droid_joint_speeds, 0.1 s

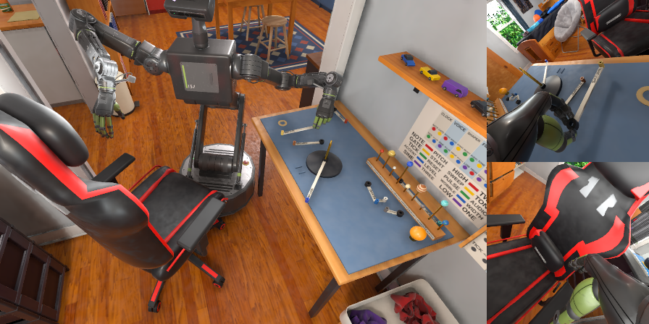R joints -1 120 8 136 83 -50 61, 380 -290 910, 0 0 -100, 100 0 0, 96, tips 15 -12 123, 21 106 124, 4 106 125, -13 107 122, -28 104 102. L joints -49 27 88 107 93 -98 -53, 76 560 757, -1 -6 -100, -98 19 -1, 15, tips 15 -32 124, 24 -64 125, 6 -59 125, -10 -42 56, -22 -42 51. Torso joints 260. Base. Camera 1136 338 1604, -67 -9 -74, -13 99 -1

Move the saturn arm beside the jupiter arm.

[0.00, 0.00, 0.00, 0.00, 0.00, 0.00, 0.00, 0.00, 0.000, 0.000, 0.000, 0.000, 0.000, 0.000, 0.000, 0.000, 0.000, 0.000, 0.000, 0.000, 0.000, 0.000, 0.000, 0.02, -0.04, -0.06, 0.00, -0.04, 0.04, -0.04, 1.00, 0.000, 0.000, 0.000, 0.000, 0.000, 0.000, 0.000, 0.000, 0.000, 0.000, 0.000, 0.000, 0.000, 0.000, 0.000, 0.000, 0.000, 0.000, 0.00]
